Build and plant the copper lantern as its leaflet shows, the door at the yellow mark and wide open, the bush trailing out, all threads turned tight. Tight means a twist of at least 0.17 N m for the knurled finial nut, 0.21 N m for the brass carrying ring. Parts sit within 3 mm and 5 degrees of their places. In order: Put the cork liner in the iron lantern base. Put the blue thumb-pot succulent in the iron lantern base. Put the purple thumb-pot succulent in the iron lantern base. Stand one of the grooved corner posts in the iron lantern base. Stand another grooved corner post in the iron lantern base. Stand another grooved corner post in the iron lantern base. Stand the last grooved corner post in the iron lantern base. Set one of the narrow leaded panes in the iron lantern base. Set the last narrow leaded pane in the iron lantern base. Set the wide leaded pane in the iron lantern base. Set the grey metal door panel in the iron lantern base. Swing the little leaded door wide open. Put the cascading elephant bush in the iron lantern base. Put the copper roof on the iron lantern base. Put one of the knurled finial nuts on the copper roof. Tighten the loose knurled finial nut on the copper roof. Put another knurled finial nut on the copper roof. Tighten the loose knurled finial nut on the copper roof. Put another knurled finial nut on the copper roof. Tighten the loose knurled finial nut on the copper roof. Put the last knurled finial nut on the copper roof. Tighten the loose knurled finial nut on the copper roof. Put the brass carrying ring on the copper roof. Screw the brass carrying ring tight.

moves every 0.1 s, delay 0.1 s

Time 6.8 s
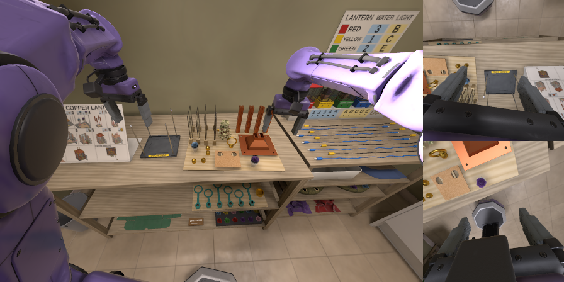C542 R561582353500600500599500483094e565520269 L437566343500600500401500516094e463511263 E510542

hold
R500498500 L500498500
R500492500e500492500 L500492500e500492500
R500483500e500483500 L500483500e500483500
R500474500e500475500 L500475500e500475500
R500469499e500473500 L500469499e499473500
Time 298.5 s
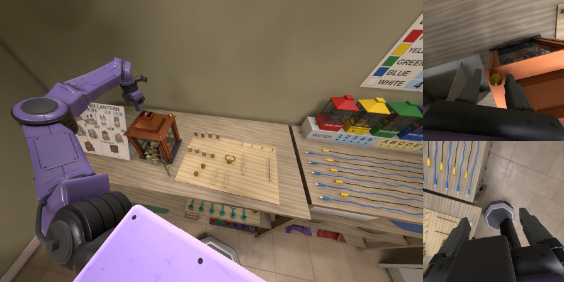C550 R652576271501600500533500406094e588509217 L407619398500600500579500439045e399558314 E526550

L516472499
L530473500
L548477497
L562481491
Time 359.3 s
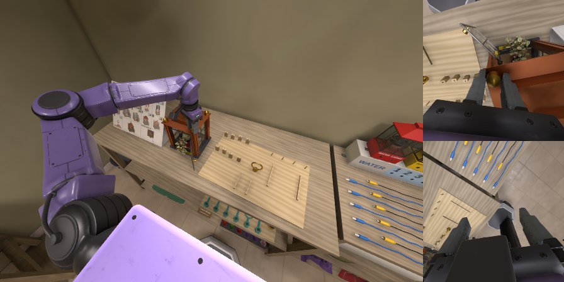C550 R652576271500600500533500406094e588509218 L477620366500600500434500575030e407558321 E526550

L500500500500567500500
L500500500500571500500
L500500500500572500500
L500500500500572500500
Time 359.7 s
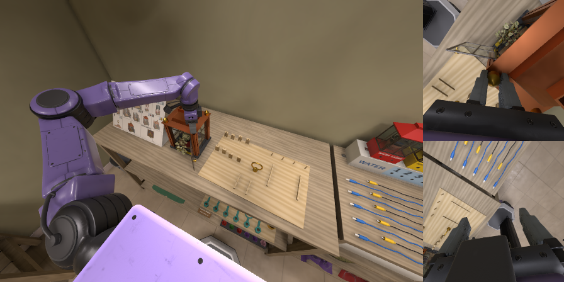C550 R652576271500600500533500406094e588509218 L477620366500600500497500600024e407556320 E526550

L500500500500572500500
L500500500500571500500
L500500500500572501500
L500500500500572501500
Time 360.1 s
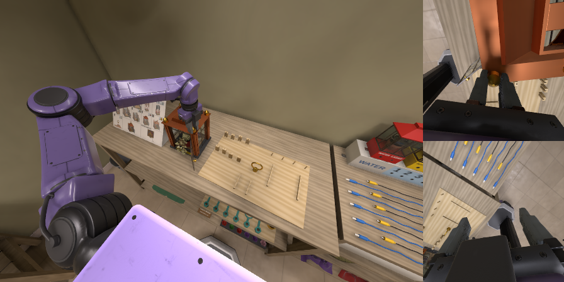C550 R652576271500600500533500406094e588509218 L477620366500600500576500565024e408555320 E526550

L500500500500572500500
L500500500500571500500
L500500500500571500500
L500500500500572500500
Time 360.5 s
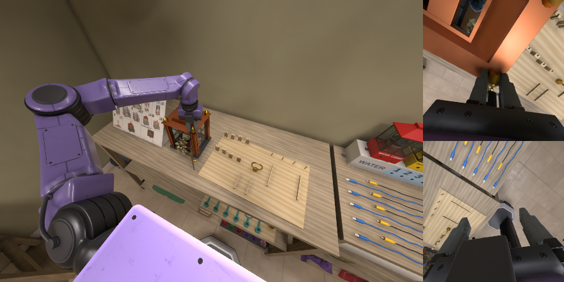C550 R652576271500600500533500406094e588509218 L477620366500600500599500483024e408553320 E526550

L500500500500572500500
L500500500500572500500
L500500500500572500500
L500500500501572500500
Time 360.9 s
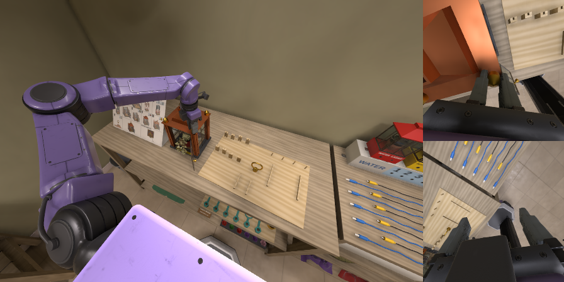C550 R652576271500600500533500406094e588509218 L477620366500600500549500413024e409552320 E526550

L500500500501571500500
L500500500501571500500
L500500500500572500500
L500500500500572500500
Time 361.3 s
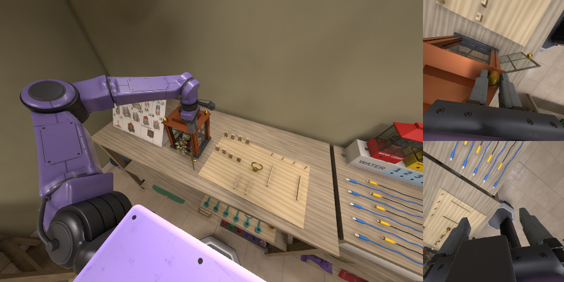C550 R652576271500600500533500406094e588509218 L477620366500600500464500407024e409550319 E526550

L500500500501572500500
L500500500501572500500
L500500500500572500500
L500500500500568500500
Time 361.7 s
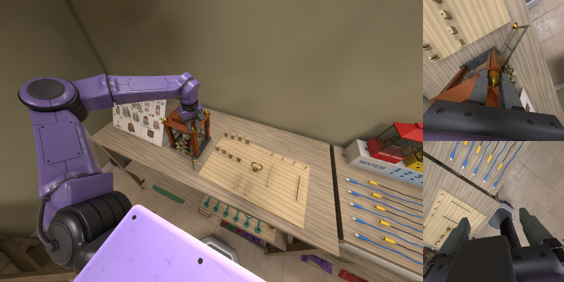C550 R652576271500600500533500406094e588509218 L477620366500600500405500469024e409549319 E526550

L500500500500547500500
hold
hold
L500500500500501500500
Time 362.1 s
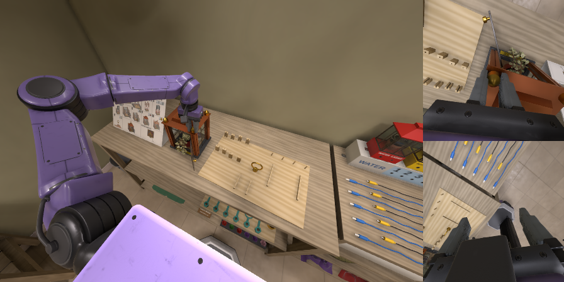C550 R652576271500600500533500406094e588509218 L477620366500600500405500531024e410548319 E526550

hold
hold
L500499500500476500510e498504501
L500498500500451500506
L500498500500433500500
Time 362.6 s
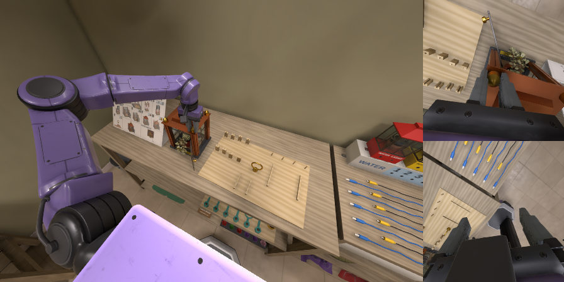C550 R652576271500600500533500406094e588509218 L477620366500600500404500526034e410549319 E526550

L500498499500429500500
L500497499500428500500
L500495499500428500500
L500495500500428500500
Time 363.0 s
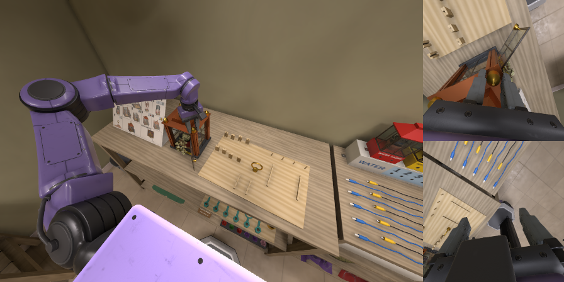C550 R652577271500600500533500406094e588509218 L477620366500600500416500445030e409550319 E526550

L500496500500428500500
L500498500500428500500
L500499500500429500500
L500499500500429500500
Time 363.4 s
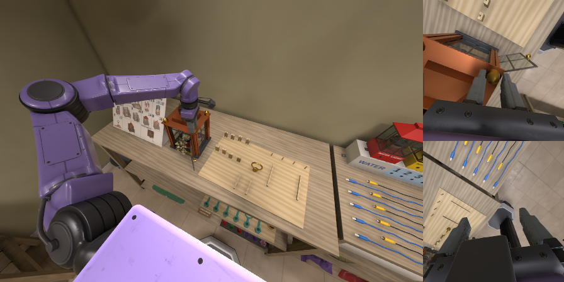C550 R652577271500600500533500406094e588509218 L477618366500600500490500400030e409550319 E526550

L500500500500429500500
L500500500500428500500
L500500500500428500500
L500500500500428500500
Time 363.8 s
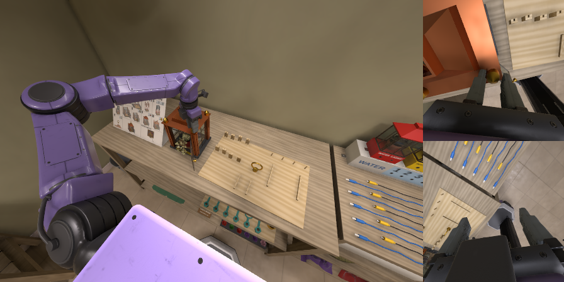C550 R652577271500600500533500406094e588509218 L477618366500600500570500429030e408551320 E526550

L500500500500428500500
L500500499500428500500e498507501
L500500499500429501500
L500500500500429501500
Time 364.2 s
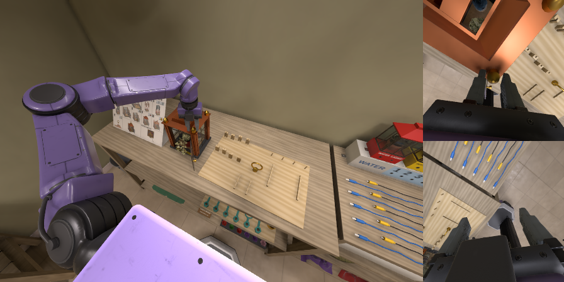C550 R652577271500600500533500406094e588509218 L477618366500600500599500510030e408553320 E526550

L500500500500428500500
L500500500500428500500
L499500500500428500500
L500501500500429500500
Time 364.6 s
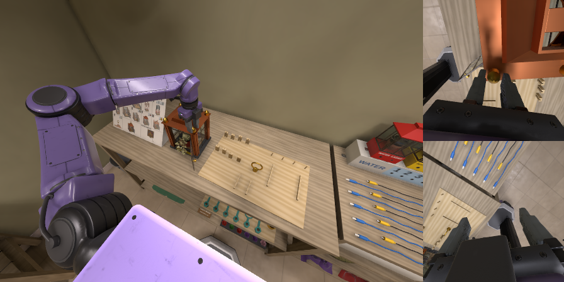C550 R652576271500600500533500406094e588509218 L477618366500600500555500583030e408554320 E526550

L500503500500428500500
L500506500500428500500
L500506500500432500500
L500505500500453500500
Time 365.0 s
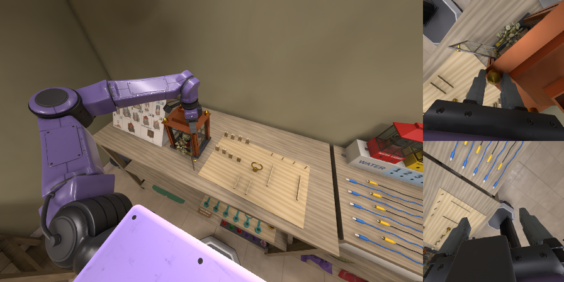C550 R652576271500600500533500406094e588509218 L477619366500600500470500595030e407556320 E526550

hold
hold
hold
L500500500500500500500
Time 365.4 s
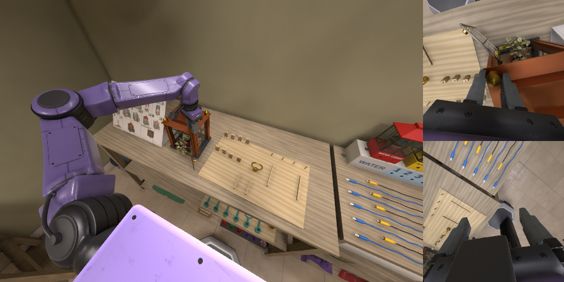C550 R652576271500600500533500406094e588509218 L477620366500600500434500575030e407557321 E526550

hold
L500500500500504500470
L500500500500525500500
L500500500500548500500
L500500500500565500500
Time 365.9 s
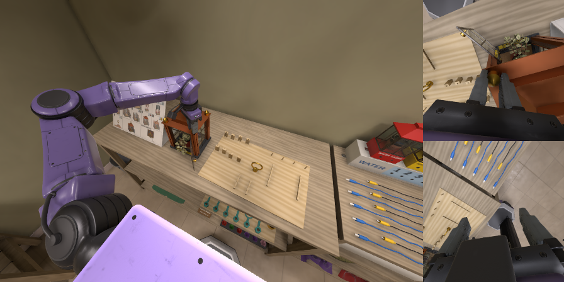C550 R652576271500600500533500406094e588509218 L477620366500600500447500585024e407557321 E526550

L500500500500570500500
L500500500500571500500
L500500500500572500500
L500500500500572500500
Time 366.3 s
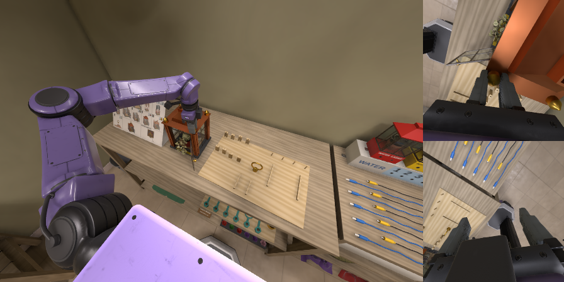C550 R652576271500600500533500406094e588509218 L477620366500600500530500596024e408555321 E526550

L500500500500572500500
L500500500500571500500
L500500500500572500500
L500500500500572500500
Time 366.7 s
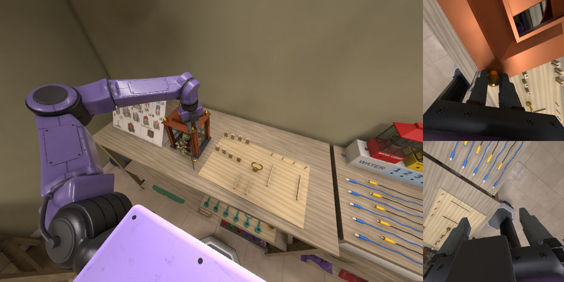C550 R652576271500600500533500406094e588509218 L477620366500600500593500538024e408554320 E526550

L500500500500572500500
L500500500500571500500
L500500500500571500500
L500500500500572500500
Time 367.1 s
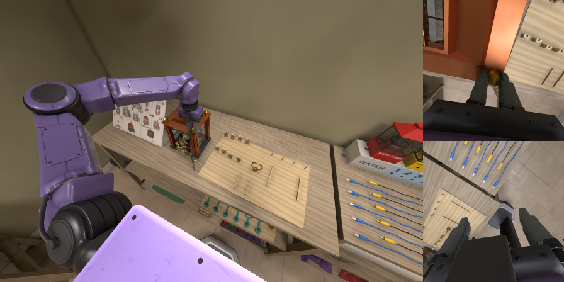C550 R652576271500600500533500406094e588509218 L477620366500600500588500452024e409552320 E526550

L500500500500572500500e500500500
L500500500500572500500
L500500500500572500500
L500500500501572500500
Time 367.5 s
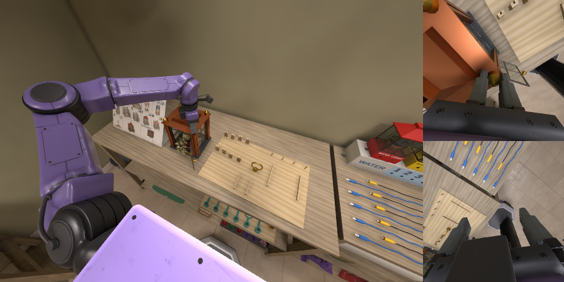C550 R652576271500600500533500406094e588509218 L477620366500600500518500402024e409552320 E526550

L500500500501569500500
L500500500500555500500
L500500500500540500500
L500500500500528500500
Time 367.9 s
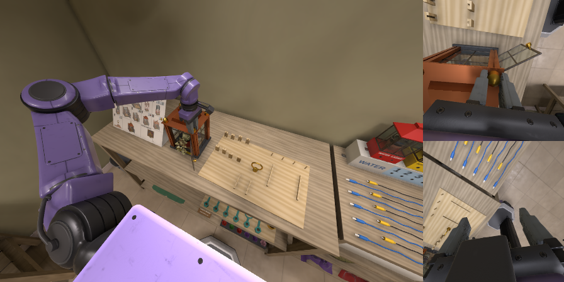C550 R652576271500600500533500406094e588509218 L477620366500600500444500417024e409551320 E526550

L500500500500524500500
L500500500500524500500
L500500500500527500500
L500500500500540500500
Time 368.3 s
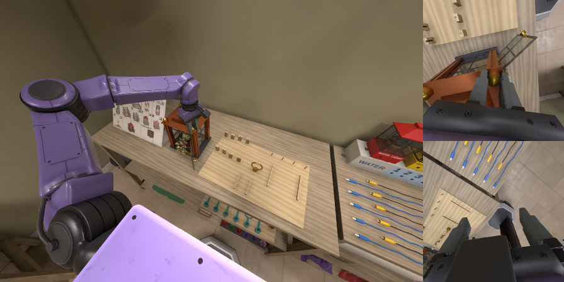C550 R652576271500600500533500406094e588509218 L477620366500600500421500439024e409550320 E526550

L500500500500555500500
L500500500500567500500
L500500500500567500500
L500500500500547500500
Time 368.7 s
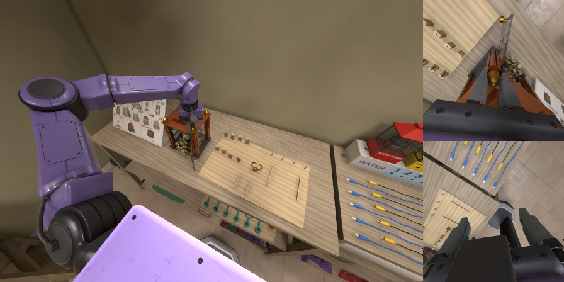C550 R652576271500600500533500406094e588509218 L477620366500600500400500502024e410549319 E526550

L500500500500523500500
hold
hold
hold
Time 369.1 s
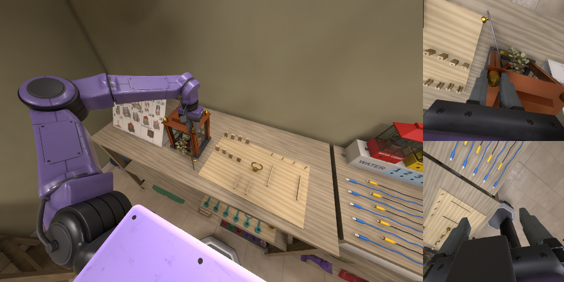C550 R652576271500600500533500406094e588509218 L477620366500600500405500532024e410549319 E526550

L500499499500476500510
L500498499500451500506
L500497499500433500500
L500496499500429500500
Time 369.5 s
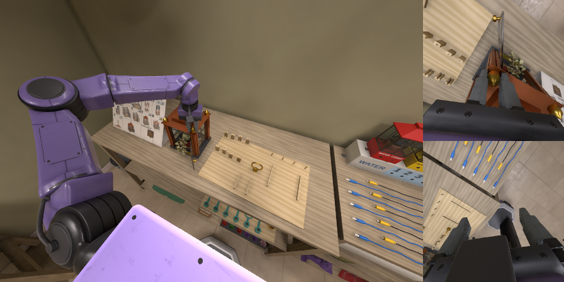C550 R652576271500600500533500406094e588509218 L477620366500600500400500497024e410549319 E526550

L500494499500428500500
L500493499500428500500
L500495499500428500500
L500497500500428500500
